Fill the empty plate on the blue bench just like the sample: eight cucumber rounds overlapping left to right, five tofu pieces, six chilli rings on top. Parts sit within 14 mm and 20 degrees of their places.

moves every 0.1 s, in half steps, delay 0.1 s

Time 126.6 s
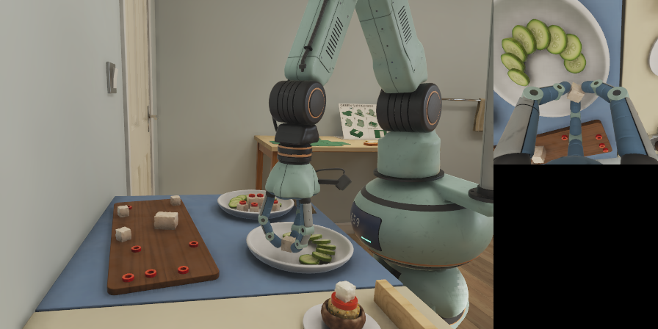C511 R520564395500600501445501417022t500483646i516510646m482510646e553427429

R500522500
R500516500
R500510500
R500508500500500502500
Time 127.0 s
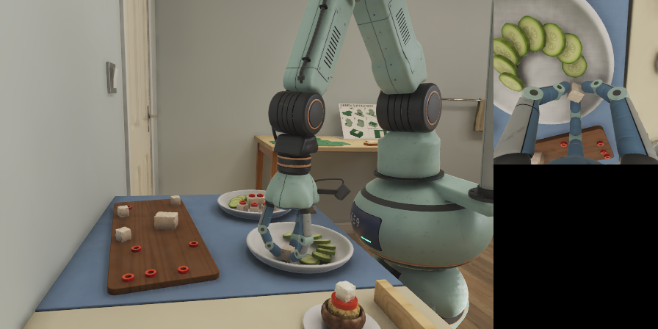C511 R520568395500600500445501417022t500483646i516510646m482510646e551430427

hold
hold
Ri499499500
Rm503499499
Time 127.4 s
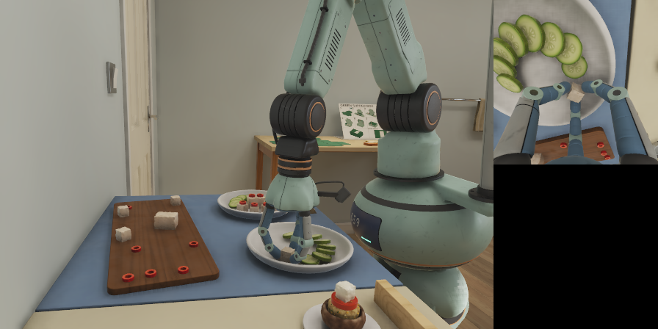C511 R520569395500600501445500417022t500483646i516510646m482510646e550430427

Rm502499499
Rt500501500i499500500m501500500
Rt500499500i501501500m499500500
Rt500496500i503502500m497502500
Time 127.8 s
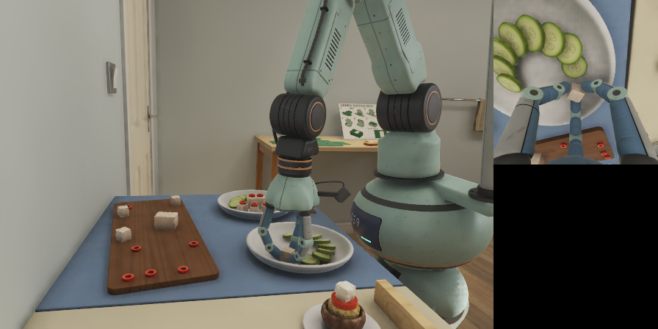C511 R520569395500600501445500417022t500482646i517510647m482510646e550430427

hold
Rm497501500
Rt500498500m499500500
Rt500498500
R500498500
R500488500
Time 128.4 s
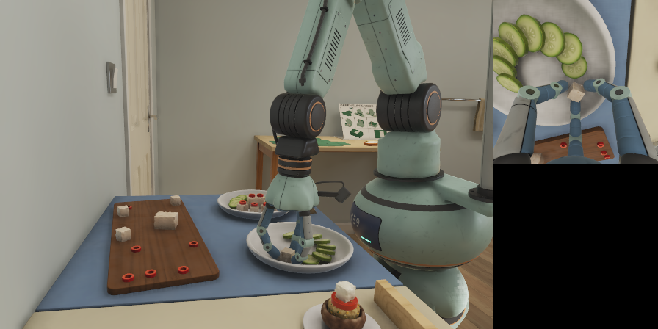C511 R520569395500600501445500417030t500477646i520511647m479511646e551430427

R498476500
R484462503m500501500
R465456507
R435466513500502498500i501500500
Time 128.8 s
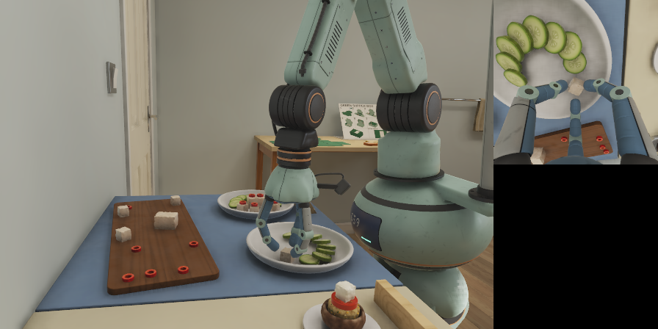C511 R517563396499600501445500417030t500477646i520511647m479512646e553427430

R411478516
R400492518500504500500
R400498520500506502500
R396500521500506502500
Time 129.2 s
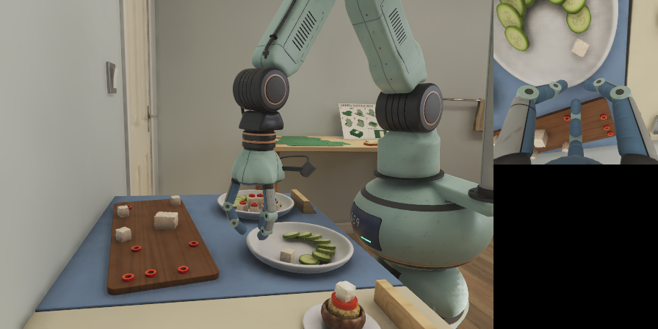C511 R501559399500600500443500418031t500477646i520511647m479512646e547430433

R398498521500504502500
R400500518500504502500
R400500518500506502500
R400500520500506500500
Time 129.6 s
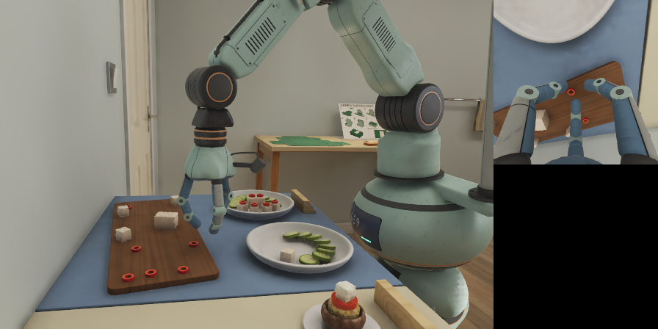C511 R479558404500600500440500420031t500477646i520511647m479512646e537438434

R400500520500506500500
R398500519
R400500518500504502500
R407502517498506502500
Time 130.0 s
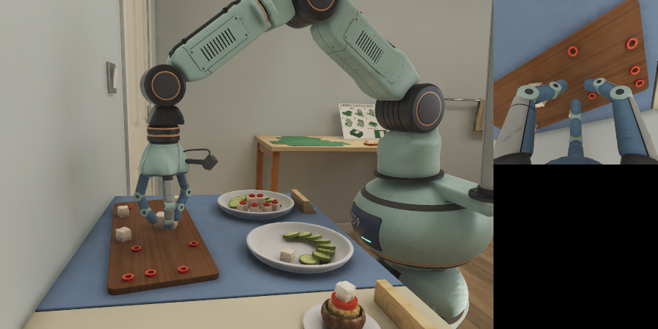C511 R455558409501600501437501422031t500477646i521511647m479512646e523454436

R418504517498506502500
R439506512500504502500
R461508508500504502500
R482506502
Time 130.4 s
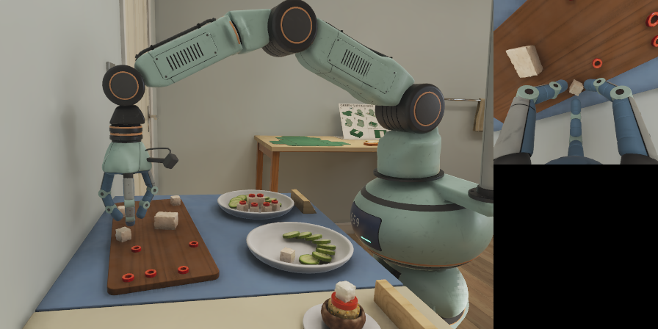C511 R440559412501600500434501425031t500477646i521511647m479512646e517465437

R494504501
hold
hold
hold
R500510498t500496501i503502500m497502501
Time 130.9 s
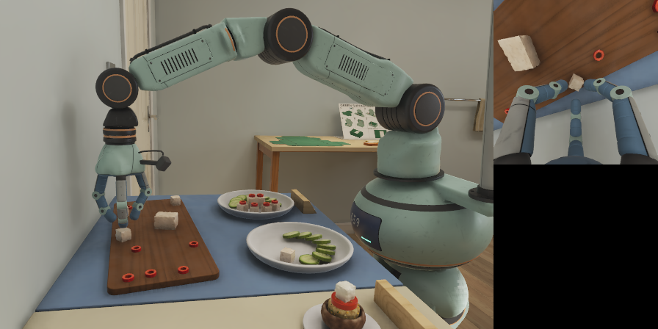C511 R438560412500600500433500426031t500477646i521511647m479512646e516468437

R500520500
R500526500t500496500i503502500
R498524500
R500522500m499500500
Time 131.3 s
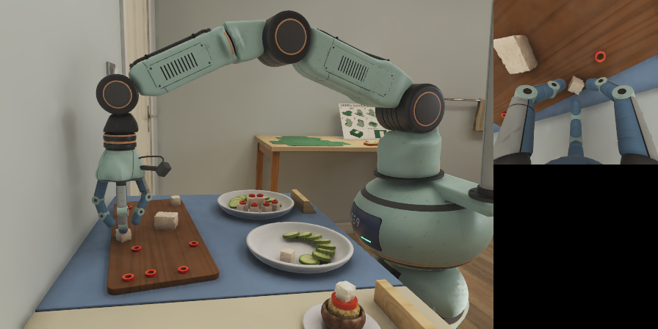C511 R438564412500600500433500426037t500473647i523513647m477514647e515469437

R500516500
R500512500
R500508500
R500504500
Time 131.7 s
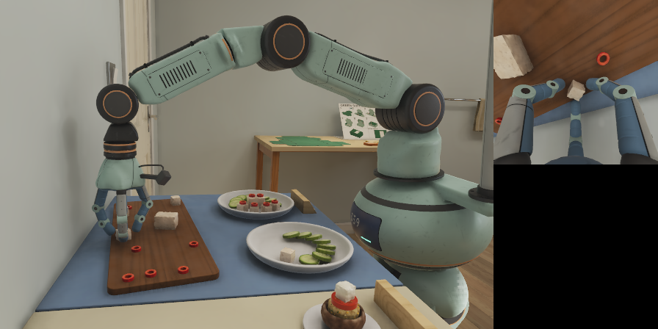C511 R438568412500600500433500426039t500472646i524513647m476514647e514471436

hold
hold
Rt500505500i495498500m505497500
hold
Ri495497500m505497500
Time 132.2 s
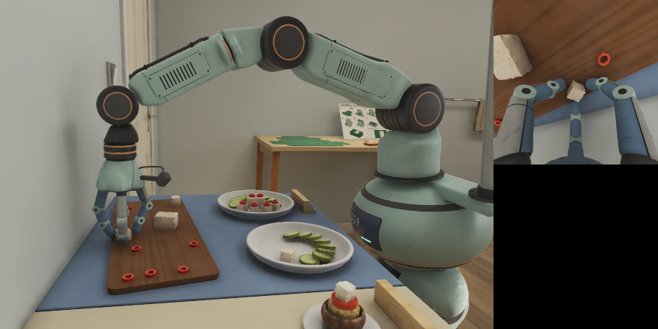C511 R438568412500600500433500426032t500476646i521512647m479512647e514472436

Rt500505500i495497499m505497499
Ri495497500m505497500
Rt500504500m505497500
Rt500505500i500501500m501500500
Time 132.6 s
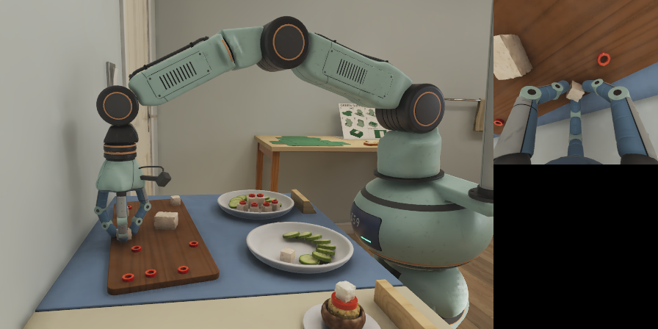C511 R438568412500600500433500426023t500481647i517510647m483509648e514471436

Ri501501499m500501499
Rt500501499i496498498m505498498
Ri494496498m507497498
R500496500
R500486500i495498499m505498499
